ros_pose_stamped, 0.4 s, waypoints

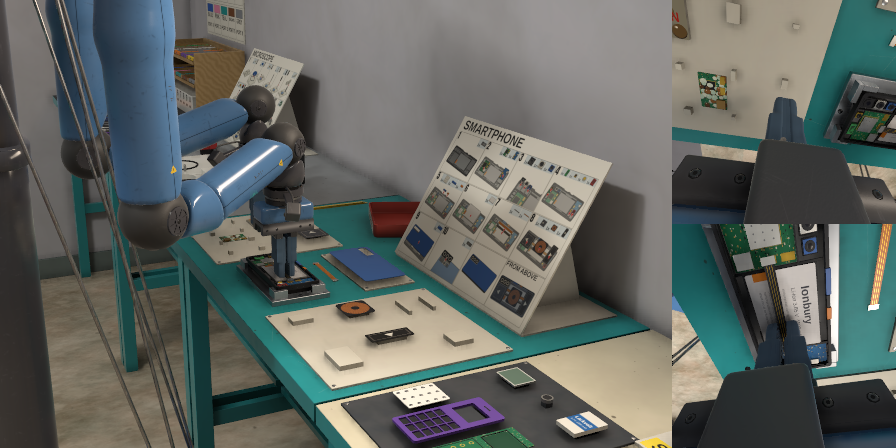R 344 -37 36, 0 1 -100, 100 0 0, 7. L 370 168 68, 0 0 -100, -1 -100 0, 0. Base. Camera -170 -1396 585, 39 87 -31, 91 -41 0
right_pose: {position: {x: 0.3441, y: -0.0371, z: 0.0362}, orientation: {x: -0.707, y: -0.707, z: -0.001, w: 0.004}}
right_gripper: {position: 0.0074}
left_pose: {position: {x: 0.3699, y: 0.1683, z: 0.0676}, orientation: {x: 1.000, y: -0.003, z: -0.001, w: 0.000}}
left_gripper: {position: 0.0000}
base: {forward: 0.0000, left: 0.0000, turn_left: 0.000}

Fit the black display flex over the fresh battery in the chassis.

right_pose: {position: {x: 0.3443, y: -0.0368, z: 0.0349}, orientation: {x: -0.707, y: -0.707, z: -0.001, w: 0.003}}
right_gripper: {position: 0.0144}
left_pose: {position: {x: 0.3700, y: 0.1683, z: 0.0676}, orientation: {x: 1.000, y: -0.003, z: 0.000, w: 0.001}}
left_gripper: {position: 0.0003}
base: {forward: 0.0002, left: 0.0000, turn_left: 0.000}
